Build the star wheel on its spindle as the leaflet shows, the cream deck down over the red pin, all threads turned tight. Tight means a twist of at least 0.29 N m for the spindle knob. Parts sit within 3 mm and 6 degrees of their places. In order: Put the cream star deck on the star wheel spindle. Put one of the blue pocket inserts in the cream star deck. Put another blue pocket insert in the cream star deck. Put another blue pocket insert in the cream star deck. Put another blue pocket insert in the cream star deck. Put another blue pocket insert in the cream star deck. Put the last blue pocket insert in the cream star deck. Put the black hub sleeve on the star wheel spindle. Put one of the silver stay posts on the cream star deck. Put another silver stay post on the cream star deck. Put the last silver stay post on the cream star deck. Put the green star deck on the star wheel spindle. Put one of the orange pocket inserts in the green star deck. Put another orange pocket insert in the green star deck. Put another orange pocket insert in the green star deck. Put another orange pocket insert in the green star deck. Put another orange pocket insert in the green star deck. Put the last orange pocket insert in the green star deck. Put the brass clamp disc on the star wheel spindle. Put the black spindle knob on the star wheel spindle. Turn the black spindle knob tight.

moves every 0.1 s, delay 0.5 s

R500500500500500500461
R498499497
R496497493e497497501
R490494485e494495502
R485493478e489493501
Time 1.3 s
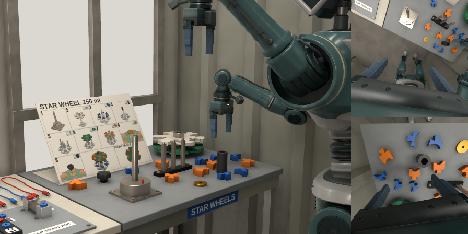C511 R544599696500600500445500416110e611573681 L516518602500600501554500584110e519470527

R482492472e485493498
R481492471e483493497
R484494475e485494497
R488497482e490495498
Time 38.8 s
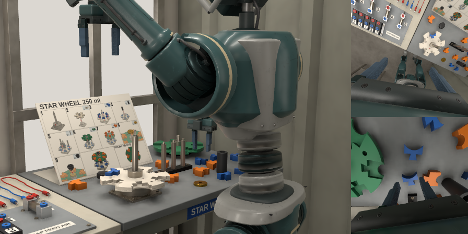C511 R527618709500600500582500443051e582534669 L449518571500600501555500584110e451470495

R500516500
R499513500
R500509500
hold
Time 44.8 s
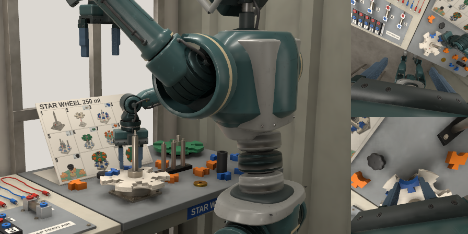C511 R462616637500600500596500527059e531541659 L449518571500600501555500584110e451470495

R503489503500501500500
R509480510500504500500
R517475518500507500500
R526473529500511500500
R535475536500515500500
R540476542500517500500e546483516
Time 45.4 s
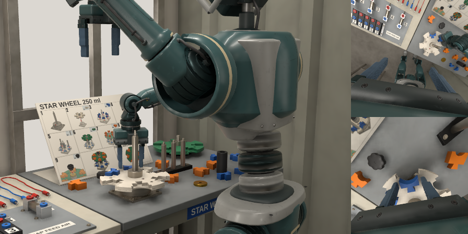C511 R463614638500600500597500526059e532540660 L449518571500600501555500584110e451470495

R543478543500517499500
R543480544500518499500
R544484545500518500500
R545488547500518500500
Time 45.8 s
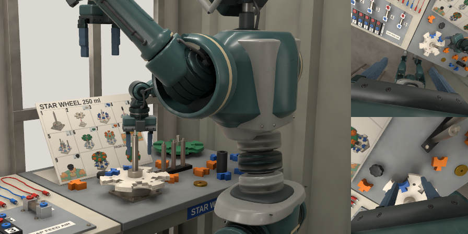C511 R473603649499600500599501511059e544534666 L449518571500600501555500584110e451470495

R544493546500518500500
R545500546500519499500
R545506546500519499500
R544512545500518500500
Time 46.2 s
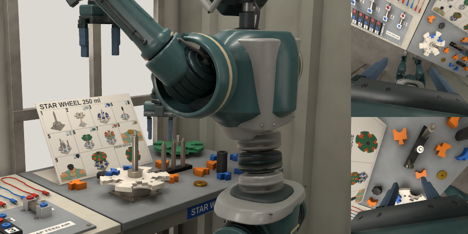C511 R491595667499600500599501485059e565529670 L449518571500600501555500584110e451470495

R543518545500518500500
R542523544500518499500
R541526543500517500500
R540528541500517500500
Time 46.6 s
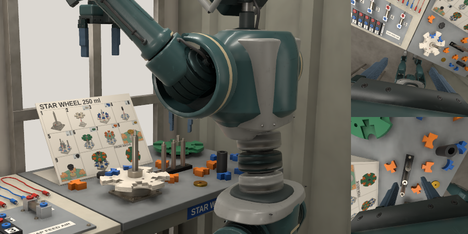C511 R510594686500600500591500459059e581528669 L449518571500600501555500584110e451470495

R539529540501516500500e499503501
R532528533501513500500
R524525526501510500500
R515521515500506500500
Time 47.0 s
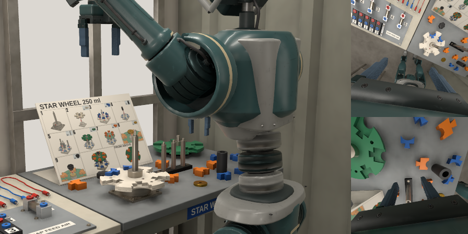C511 R527603705500600499578500437059e589530667 L449518571500600501555500584110e451470495

R507513507500503500500
R502506502
hold
hold
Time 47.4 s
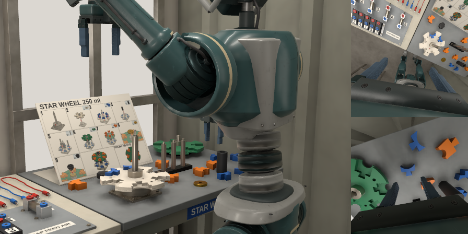C511 R541615719500600500564500423059e588532668 L449518571500600501555500584110e451470495

hold
R500505500
R500512499
R500519498500501500500
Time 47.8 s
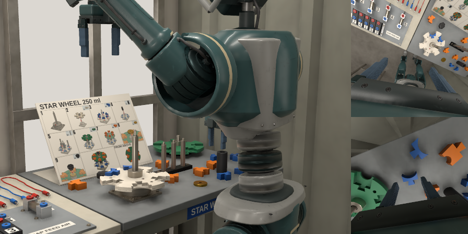C511 R543618721500600500562500422059e587533668 L449518571500600501555500584110e451470495

R500522499
R499519499
R499513499
R500506500
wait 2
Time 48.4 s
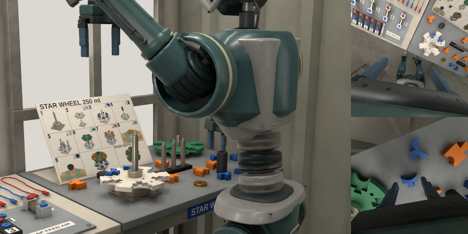C511 R543624720500600500562500421059e584536668 L449518571500600501555500584110e451470495

R500500500500500500477
hold
hold
hold
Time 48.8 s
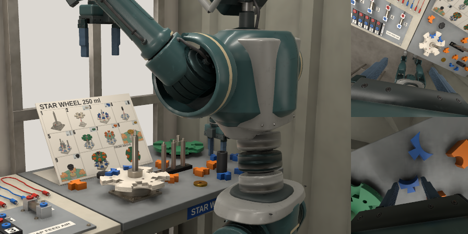C511 R543628720500600500561500421059e583538668 L449518571500600501555500584110e451470495

hold
hold
R499493498
R496485496
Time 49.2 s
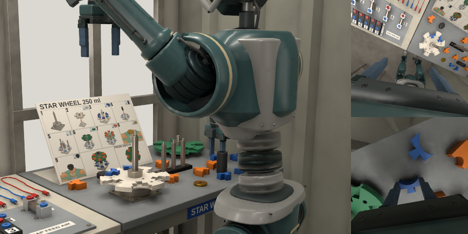C511 R543628720500600500561500421047e583538668 L449518571500600501555500584110e451470495

R490474488
R484464479
R477457470
R471454463
R468454459
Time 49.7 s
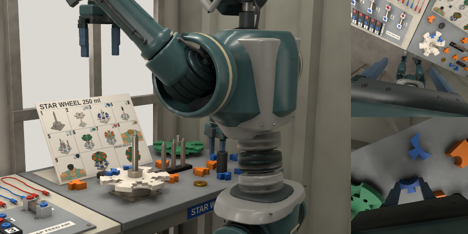C511 R543625720500600500561500421047e584536668 L449518571500600501555500584110e451470495

R468455458
R466459456
R464463454
R463470452500498500500e481494506
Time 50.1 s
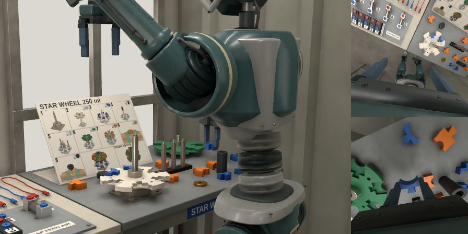C511 R533609708499600501561501421047e591530667 L449518571500600501555500584110e451470495

R462475451500494500500e476494507
R463480452499486500500e471494507
R465483455499477499500
R469485459499466500500
